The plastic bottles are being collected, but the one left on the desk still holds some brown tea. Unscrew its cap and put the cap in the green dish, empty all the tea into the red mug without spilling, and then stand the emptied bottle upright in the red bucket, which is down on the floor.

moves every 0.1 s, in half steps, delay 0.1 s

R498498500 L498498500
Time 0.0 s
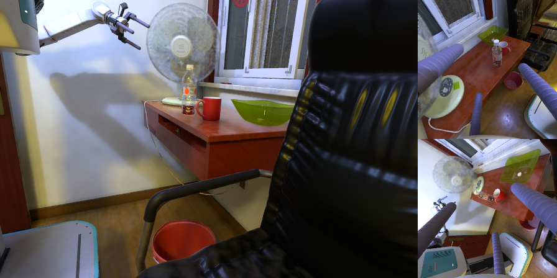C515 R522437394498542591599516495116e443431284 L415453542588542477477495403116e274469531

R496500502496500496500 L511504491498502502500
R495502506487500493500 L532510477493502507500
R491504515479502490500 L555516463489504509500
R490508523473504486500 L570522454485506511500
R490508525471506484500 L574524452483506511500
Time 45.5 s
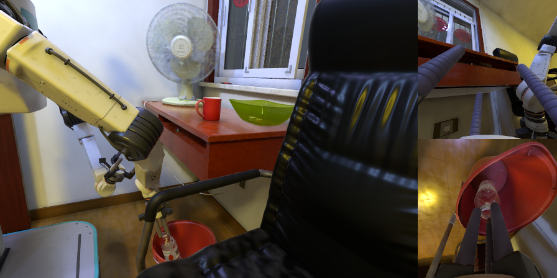C515 R466665450527596498499502600023e459534382 L413589495559421485474499404111e336551521

R534534497498482526500
R530532500500482522500
R528532498500482520500
R524532498501482516500e467520533
R516532499501482512500
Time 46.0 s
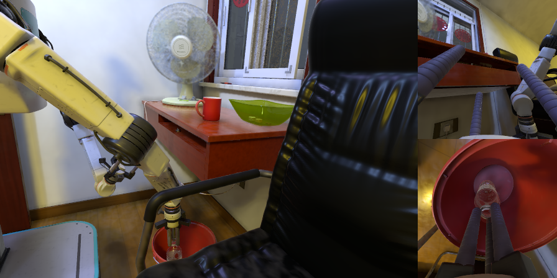C515 R475675450504600499480502598023e454539386 L413589494559421485474499404111e336551521

R510526501500482506500
R502520498500486502500
R500510498502492498500
hold
R500498498
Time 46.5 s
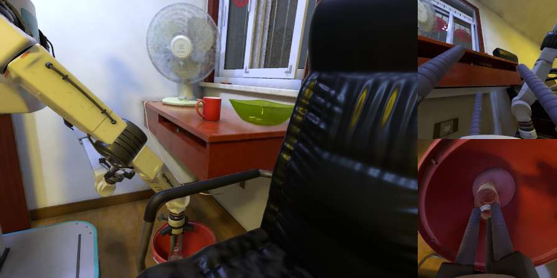C515 R477681450500600500469500595023e445544393 L413589495559421484474499404111e336551521

hold
hold
hold
hold
hold
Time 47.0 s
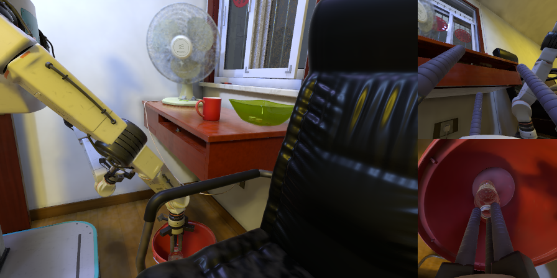C515 R477681450500600500469500595023e445544393 L413589495559421485474499404111e336551521

hold
hold
Re499494516
hold
Re501492516
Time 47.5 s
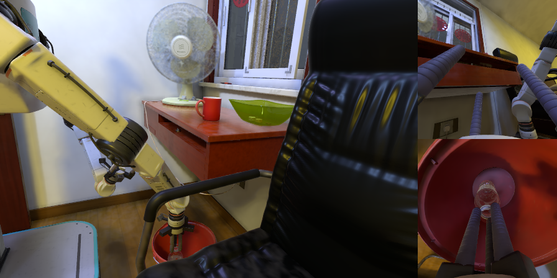C515 R477681450500600500469500595023e445543394 L413589494559421484474499404111e336551521

hold
Re501494514
hold
Re499494514
hold
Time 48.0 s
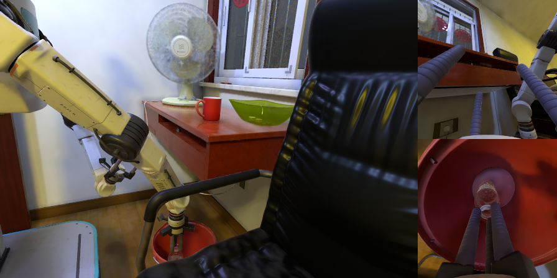C515 R476681450500600500469500595023e446541397 L413589494559421485474499404111e336551521

Re499496514
hold
Re497496514
hold
R500500500
